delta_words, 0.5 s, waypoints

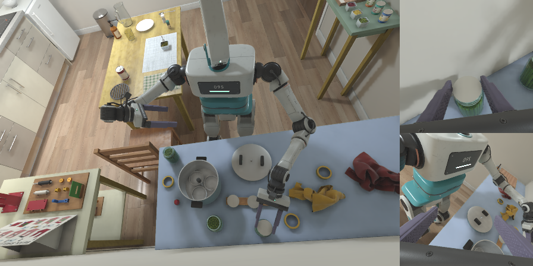R -285 740 499, 77 59 22, 46 -29 -84, 128. L 101 1019 41, -28 60 -75, -94 -1 35, 64. Base. Camera 1161, -17 87 47, 98 19 0

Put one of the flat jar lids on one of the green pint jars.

R right 0 L down 4 tipaway 0 open 11 B500500500
